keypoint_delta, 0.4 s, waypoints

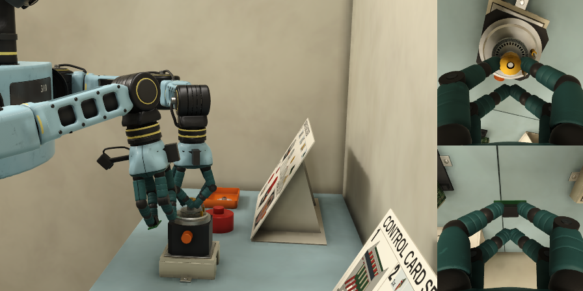R -98 312 970, 20 98 -3, 10 1 100, 12, tips 19 -13 130, 19 15 131, -19 5 130, -19 -5 130. L -53 353 1193, 0 100 0, 97 0 23, 18, tips 19 17 130, 19 -17 131, -19 -6 127, -19 6 126. Base. Camera 513, 0 19 98, 100 -1 0

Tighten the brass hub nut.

R500500500501500511499500488t500516493i496475487m500478486r500522486 L482500506477499474521499527t500486494i500523490m500510495r500490495 B500500500
